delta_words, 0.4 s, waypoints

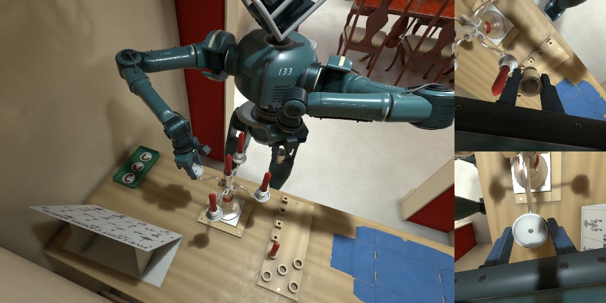R -105 731 523, 21 98 -4, -22 0 -98, 54. L 177 598 489, 0 100 -1, 98 0 18, 30. Base. Camera 961, 1 77 64, 100 -1 0

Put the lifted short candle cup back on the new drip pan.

R down 10 tipnear 1 tipleft 1 close 4 L down 1 near 1 ccw 1 close 9 B499500500
